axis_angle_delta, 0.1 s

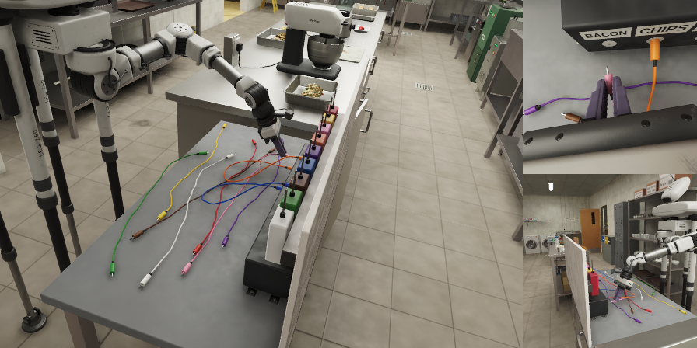R 764 266 55, 48 10 -87, 17 -99 -2, 10. Base. Camera 1002 -885 717, -22 81 -55, 95 31 9

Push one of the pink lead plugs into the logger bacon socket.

position: 1.2 0.2 -0.3; rotation: 0.00 0.00 -1.00 8.0; gripper: 0.0
base: 0.0 0.0 0.0
